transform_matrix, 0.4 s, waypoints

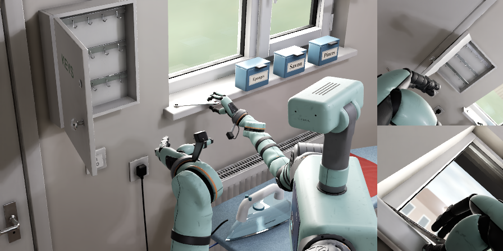R 322 -839 1232, 78 -58 -26, 20 -16 97, 18, tips 13 24 104, 17 55 105, 4 54 105. L 322 105 1575, -31 -95 -5, -93 30 21, 81, tips 13 10 103, 18 -89 104, 3 -89 105. Camera 217 1198 2167, 8 -89 -45, -100 -9 0
right matrix: 0.597 0.204 0.776 0.322 0.802 -0.161 -0.575 -0.839 0.008 0.966 -0.260 1.232; gripper: 0.018; thumb: 0.013 0.024 0.104; index: 0.017 0.055 0.105; middle: 0.004 0.054 0.105
left matrix: 0.186 -0.931 -0.313 0.322 -0.109 0.297 -0.949 0.105 0.976 0.211 -0.046 1.575; gripper: 0.081; thumb: 0.013 0.010 0.103; index: 0.018 -0.089 0.104; middle: 0.003 -0.089 0.105

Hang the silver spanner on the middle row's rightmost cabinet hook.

right matrix: 0.597 0.205 0.776 0.321 0.802 -0.161 -0.575 -0.839 0.007 0.965 -0.260 1.232; gripper: 0.007; thumb: 0.013 0.028 0.104; index: 0.017 0.050 0.105; middle: 0.004 0.047 0.105
left matrix: 0.186 -0.931 -0.313 0.321 -0.108 0.297 -0.949 0.105 0.977 0.210 -0.045 1.575
